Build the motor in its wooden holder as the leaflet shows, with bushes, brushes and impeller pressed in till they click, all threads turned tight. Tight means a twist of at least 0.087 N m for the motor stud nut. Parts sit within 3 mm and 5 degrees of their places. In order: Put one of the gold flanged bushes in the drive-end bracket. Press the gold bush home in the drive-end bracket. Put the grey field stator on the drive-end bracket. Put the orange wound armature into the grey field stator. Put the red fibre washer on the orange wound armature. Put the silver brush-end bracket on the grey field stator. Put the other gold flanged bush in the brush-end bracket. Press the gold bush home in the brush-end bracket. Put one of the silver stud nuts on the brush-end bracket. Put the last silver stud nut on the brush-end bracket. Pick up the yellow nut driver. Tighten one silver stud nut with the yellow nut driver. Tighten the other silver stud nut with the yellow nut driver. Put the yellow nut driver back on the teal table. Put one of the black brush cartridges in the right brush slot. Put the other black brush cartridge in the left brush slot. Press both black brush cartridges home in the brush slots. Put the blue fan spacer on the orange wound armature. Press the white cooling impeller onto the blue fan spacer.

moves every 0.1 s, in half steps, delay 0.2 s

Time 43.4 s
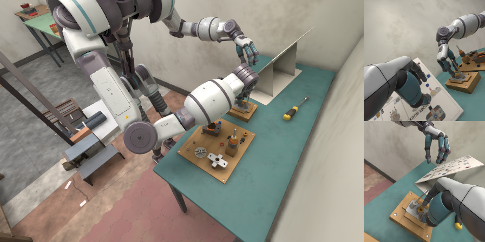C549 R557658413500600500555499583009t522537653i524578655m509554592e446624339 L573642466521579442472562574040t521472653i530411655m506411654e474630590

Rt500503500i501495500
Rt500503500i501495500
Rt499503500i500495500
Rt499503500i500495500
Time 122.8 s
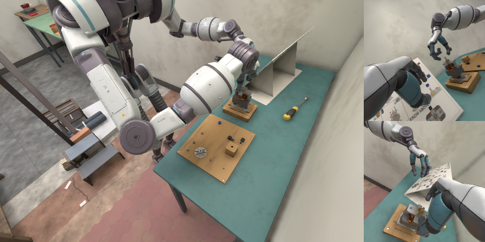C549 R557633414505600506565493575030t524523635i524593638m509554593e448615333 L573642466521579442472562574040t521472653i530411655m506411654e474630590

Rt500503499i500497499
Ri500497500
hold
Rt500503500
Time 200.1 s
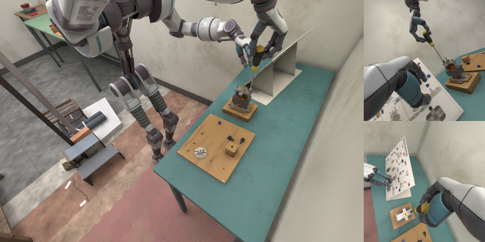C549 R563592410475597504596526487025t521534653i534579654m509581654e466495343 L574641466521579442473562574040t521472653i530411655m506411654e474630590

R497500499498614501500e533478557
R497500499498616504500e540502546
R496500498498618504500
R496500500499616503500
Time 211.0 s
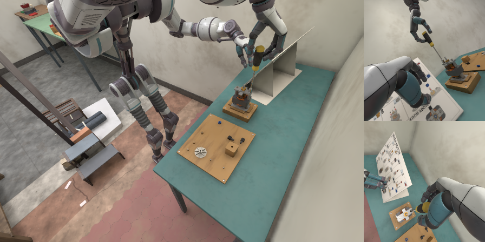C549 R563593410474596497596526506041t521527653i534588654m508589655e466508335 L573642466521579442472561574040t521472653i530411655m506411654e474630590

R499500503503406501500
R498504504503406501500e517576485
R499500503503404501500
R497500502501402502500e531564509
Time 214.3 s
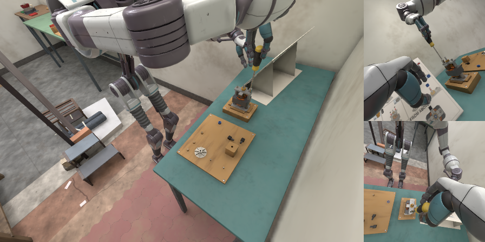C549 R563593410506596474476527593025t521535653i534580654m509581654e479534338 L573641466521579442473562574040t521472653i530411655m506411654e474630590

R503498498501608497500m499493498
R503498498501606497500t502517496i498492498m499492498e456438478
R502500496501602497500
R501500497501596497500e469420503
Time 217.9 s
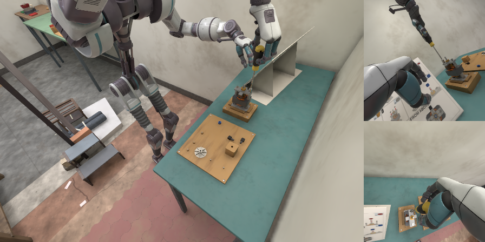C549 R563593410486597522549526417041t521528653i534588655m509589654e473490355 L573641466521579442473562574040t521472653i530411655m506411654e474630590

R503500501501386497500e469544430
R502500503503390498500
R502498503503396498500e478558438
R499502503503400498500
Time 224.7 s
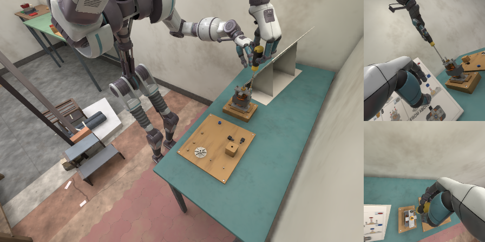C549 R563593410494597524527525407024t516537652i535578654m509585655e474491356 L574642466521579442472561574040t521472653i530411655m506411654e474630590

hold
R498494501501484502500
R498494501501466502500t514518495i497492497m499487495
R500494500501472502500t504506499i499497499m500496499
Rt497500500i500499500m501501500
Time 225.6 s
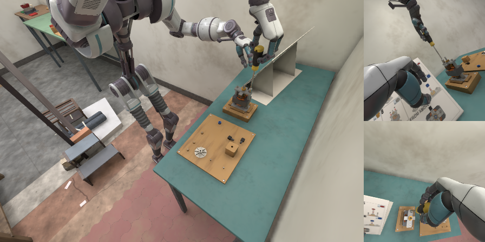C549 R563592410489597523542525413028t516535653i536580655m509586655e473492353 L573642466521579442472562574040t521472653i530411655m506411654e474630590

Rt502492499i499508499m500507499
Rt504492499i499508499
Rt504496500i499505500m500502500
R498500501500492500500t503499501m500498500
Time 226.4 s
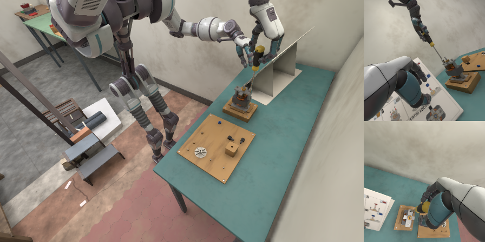C549 R563592410483597518564525427041t521527653i534588655m509589654e471494349 L574642466521579442472562574040t521472653i530411655m506411654e474630590

R499498503501394494500m500499500e466546434
R499500503501398494500
R501498502501404494500e479558447
R501502502504408495500
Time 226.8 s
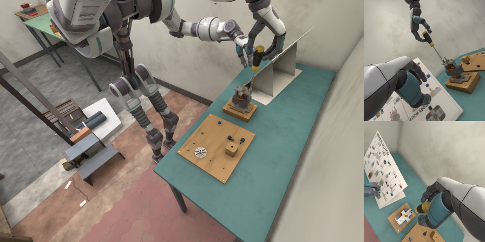C549 R562591410478597501597522490040t521528653i534588655m509588654e465502337 L573641466521579442473562574040t521472653i530411655m506411654e474630590

R501500502505412497500e493576458
R498500501505412497500
R498500501505412497500e506578475
R498504501505410497500
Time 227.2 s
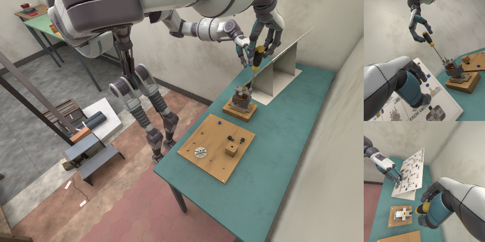C549 R562591410483598489585520549040t521528653i534588655m509588654e463516329 L573641466521579442473562574040t521472653i530411655m506411654e474630590

R500500500503410498500
R500500500504408500500e534574510
R498500501506402501500
R498500501506396501500e554556538
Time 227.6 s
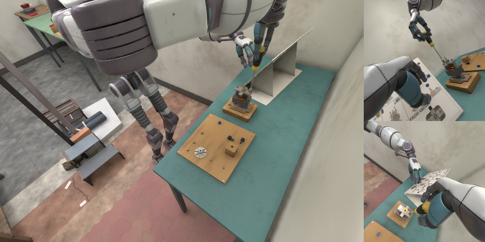C549 R562592409495599484532517593040t521528653i534588655m509588654e468532327 L573642466521579442472561574040t521472653i530411655m506411654e474630590

R500502500504392502500
R501500502503406501500t501503500i499497500m500497500e555526551
R500502504502446503500t501507500i499494500m500494500
R499498503499482503500t500510500i500491500m500491500
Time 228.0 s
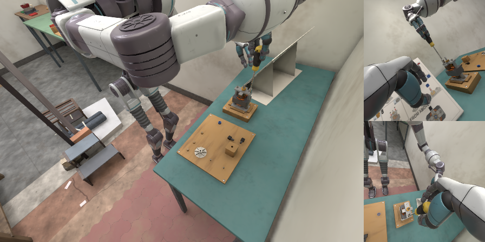C549 R563592409506599487466514593037t521529653i534587655m509587654e477542335 L574642466521579442472561574040t521472653i530411655m506411654e474630590

Rt500506500i500495500m500495500
Rt500499500i500498500m501500500
Rt501511497i499495499m500495498
Rt503526492i498489496m499489495
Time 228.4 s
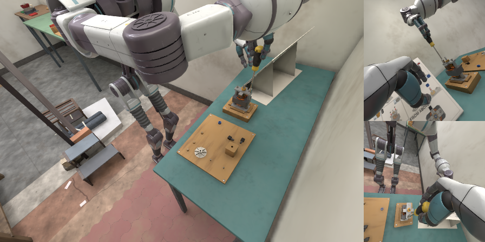C549 R562592410505599487464514592029t521533654i534582655m509582655e479542336 L573641466521579442472561574040t521472653i530411655m506411654e474630590

Rt504538486i498482494m499482493
Rt504536486m499483493
Rt504536486i498481494m499482493
hold
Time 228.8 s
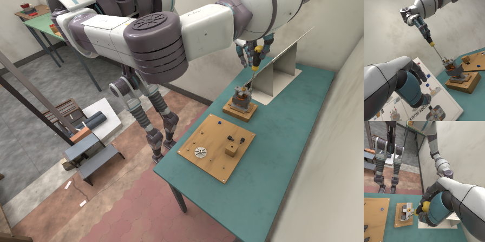C549 R563592410505599487464514592024t522536653i534581654m509581654e479542337 L573642466521579442472562574040t521472653i530411655m506411654e474630590

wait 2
Rt504534487
Rt503532488i497482494m500483493
R500498500499504498500
R500496500499506498500
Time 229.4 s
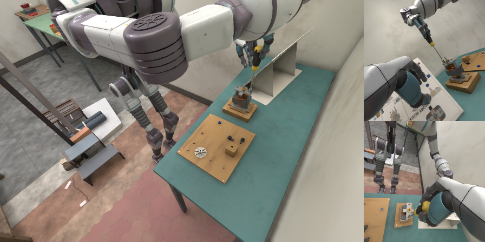C549 R563592410505599487464514592024t522536653i534581654m509581654e479543337 L573642466521579442472562574040t521472653i530411655m506411654e474630590

R500494500500510500500t503532488m499484493
R500488500500510500500
R500480500t504531489i497483495
R500474500
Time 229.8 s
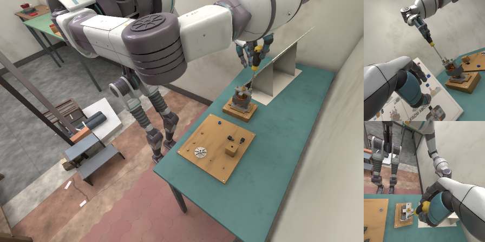C549 R563592410504599487469513594024t521537653i534581654m509581654e478543335 L574642466521579442472561574040t521472653i530411655m506411654e474630590

R498474501
R498476501
Rt504530489i498485495m499484494
Rt504529490m499485494
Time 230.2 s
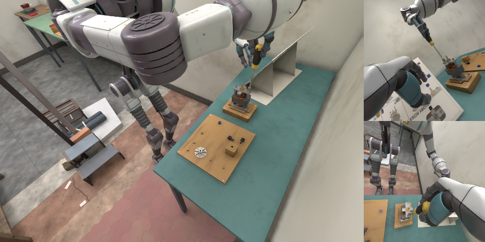C549 R563590410504599488469513594025t520536653i534581655m509582654e478542335 L574642466521579442472562574040t521472653i530411655m506411654e474630590

hold
Rt504528490
Rt504529489
hold
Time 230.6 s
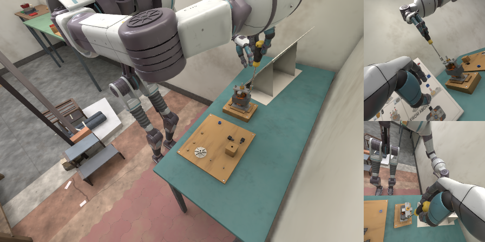C549 R562587410505599487470514594024t521536653i534581654m509581654e478541336 L573642466521579442472562574040t521472653i530411655m506411654e474630590

Rt504531489i497483495m499484494
Rt504533488i497482494m499483493
hold
hold
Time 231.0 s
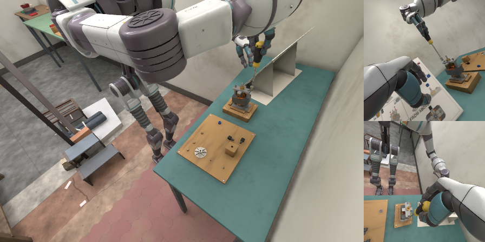C549 R563588410504599487470514594024t521537653i534581655m509581654e478541336 L573642466521579442472561574040t521472653i530411655m506411654e474630590

L492498498501502497500t500501500i500499500m500499500
L482498497503504493500t500505500i500496500m500496500
L467496492507508489500t500508500i500492500m500492500
L454494486510514482500t500511500i500490500m500490500
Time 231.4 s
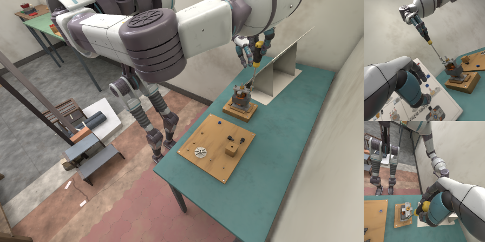C549 R563588410504599487470514594024t521537653i534581655m509581654e478541336 L572641466522579443475561575043t521473653i530410655m506410654e473630590

L445496480513518476500t500511500i500489500m500489500
L444496473514520473500t500512500i500489500m500489500
L449498470516522472500t500509500i500491500m500491500
L454498467517522473500m500495500
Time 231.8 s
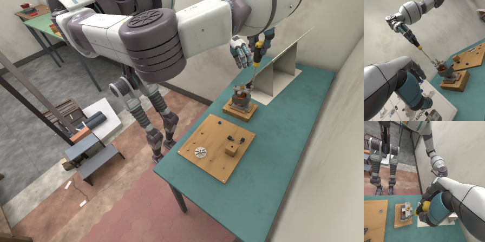C549 R563588410504599487470514594024t521537653i534581655m509581654e478541336 L562641462529580447493557582069t521487653i530397655m506397654e471628592

L459500467517522473500
L460500466516522472500
Rt503532488 L465502465516522472500
L465502463516522472500
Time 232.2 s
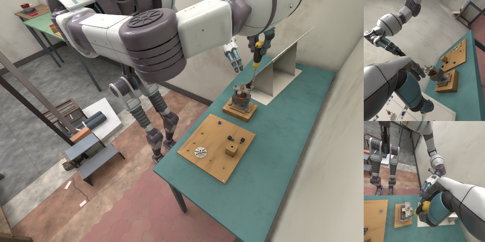C549 R563588410504599487470514594024t521537653i534581655m509581654e478541336 L554641455537579451516547587079t521492653i530392655m506392654e475625594

L467504462516522472500
L470506459516522472500
L472506458514522473500
L475508455514522473500
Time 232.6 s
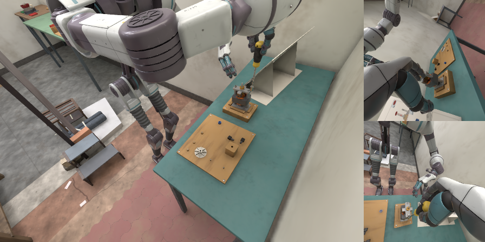C549 R563588410504599487470514594024t521537653i534581655m509581654e478541336 L547641448546576453537531587079t521492653i530392655m506392654e484622594

L475512452516522472500
L479514447517522473500e563518461
L484518444516520476500
L492520441511516479500
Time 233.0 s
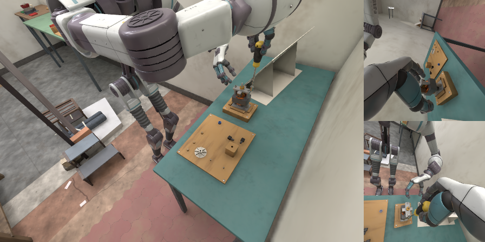C549 R563588410504599487470514594024t521537653i534581655m509581654e478541336 L543643438554571454555513583079t521492653i530392655m506392654e496624588

L502522445508512486500
L507524454505508492500
L513522464502504496500
L514522473e506524468
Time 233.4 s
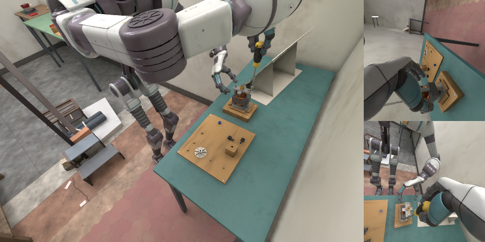C549 R563588410504599487470514594024t521537653i534581655m509581654e478541336 L543649426558567453563500578080t521492653i530392655m506392654e505631578

Rt502532488 L512514481
L509508488
L504504495
hold
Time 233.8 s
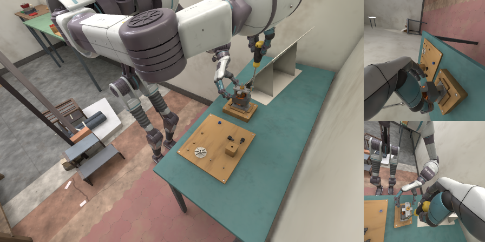C549 R563588410505599487470514594024t520537652i534581655m509581654e478541336 L545651422558567453563500577080t521492653i530392655m506392654e506634573

hold
hold
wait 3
L501504497
L504510495
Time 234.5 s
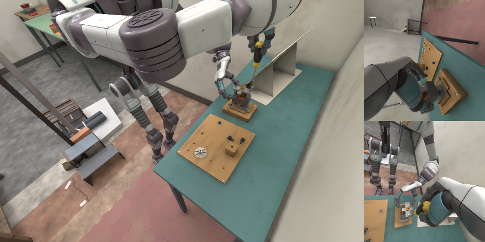C549 R563588410505599487470514594024t520537652i534581655m509581654e478541336 L545651422558567453563500577080t521492653i530392655m506392654e506634573

L509516492
L513520490
L514520489
L513518490
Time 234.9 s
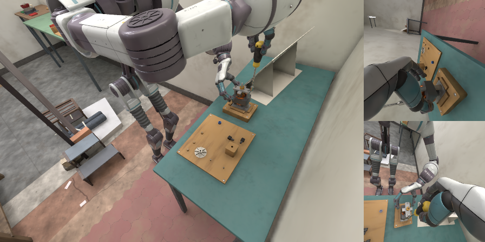C549 R563588410505599487470514594024t520537652i534581655m509581654e478541336 L547654421558567453563500577080t521492653i530392655m506392654e506635571

L511514491
L511512491
L509510492
hold
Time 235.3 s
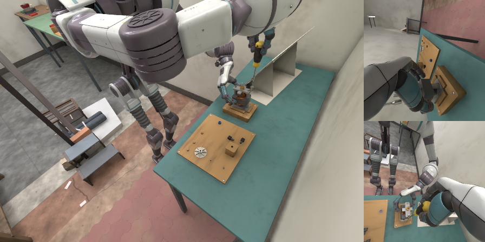C549 R563588410505599487470514594024t520537652i534581655m509581654e478541336 L549657419557567453563500577080t521492653i530392655m506392654e507637569

L502502499
hold
Lt500496500i500503500m500503500
Lt500492500i500506500m500507500
Lt500489500i500509500m500510500
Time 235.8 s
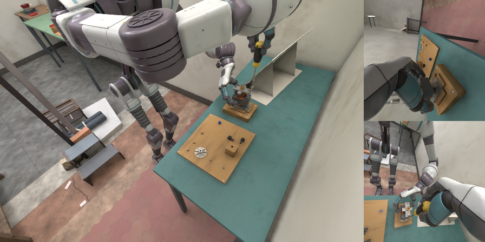C549 R563588410505599487470514594024t520537652i534581655m509581654e478541336 L550658418558567453563500577079t521491653i530392655m506392654e508637569

Lt500489500i500511500m500511500
Lt500490500i500511500m500511500
Lt500500499i500501500m500501500
Lt500495499i500502499m500501499
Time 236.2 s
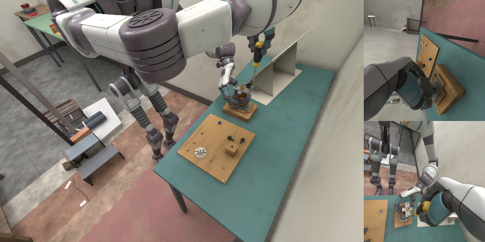C549 R563588410505599487470514594024t520537652i534581655m509581654e478541336 L550658418557567453563500577056t521481653i530404655m506404655e508637569

Lt501487498i500507499m500503499
Lt501483498i500510499m500505499
Li500510499m500505499
Lt501482497i500513498m500508498
Lt501482497m500509498
hold
Lm500508499
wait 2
L498500501
hold
Rt501532488 L497498502
L495498503500498500500
hold
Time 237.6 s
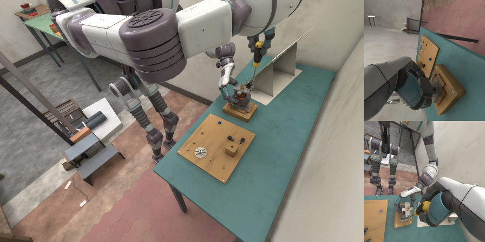C549 R563588410504599487470514594024t520537652i534581655m509581654e478541336 L550658418558567453563500577053t521478653i530406654m506405655e508637569

L494498501
L496498500504500502500
Le502506492
L498498501503500505500
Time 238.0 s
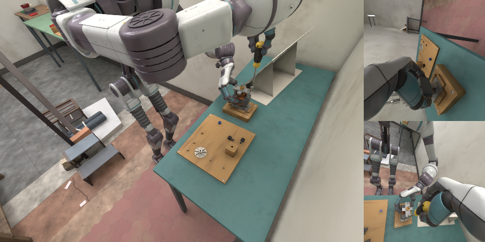C549 R563588410504599487470514594024t519537652i534581654m509582654e478541336 L550658418558567454563500578053t521479653i530406654m505406655e507637568

L498500501503500505500
L500500500506500506500
L501500497506500506500
L502500496506500506500
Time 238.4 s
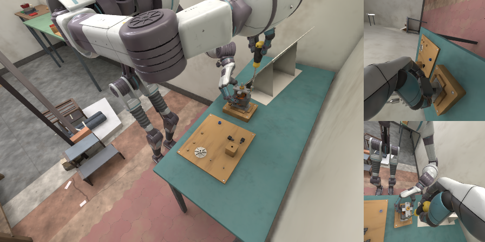C549 R563588410504599487470514594024t519537652i534581654m509582654e478541336 L550658418556570455563500578053t521479653i530406654m505406655e509638567

L503502498503498505500
Rt503532488 L503502498503498505500
L503502498503500505500
hold
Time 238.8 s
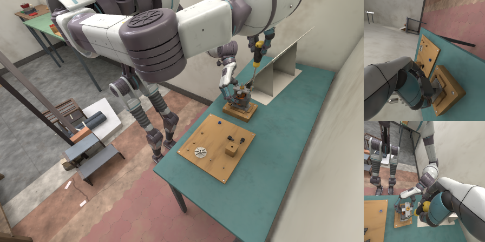C549 R563588410505599487470514594024t519537652i534581654m509582654e478541336 L550658418554573457562500578053t521479653i530406654m505406654e511638565

L503504498
hold
hold
hold
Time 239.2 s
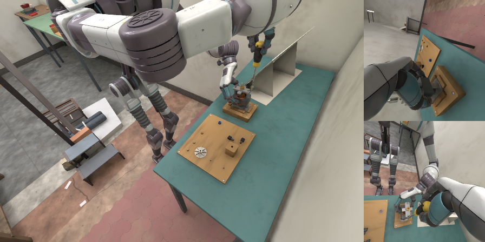C549 R563587410505599487470514594024t519537652i534581654m509582654e478541336 L550658418552574458563500578053t521479653i530406654m506406654e512638565

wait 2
Rt504531489m499482492 L502502499t503475496i499515498m501509498
L502500499t503473495i499516497
L502498499
L502494499
L500492500
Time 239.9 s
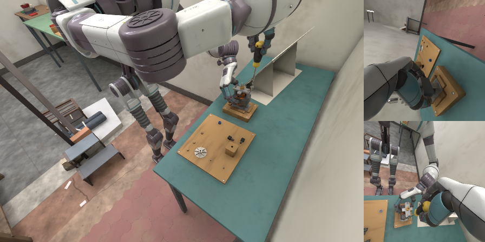C549 R563588410504599487470514594024t519537652i534581654m508581654e478541336 L550658418552574458563500578052t521479653i529406655m506406654e512637565

L498492501
hold
L498492504
L496492505
hold
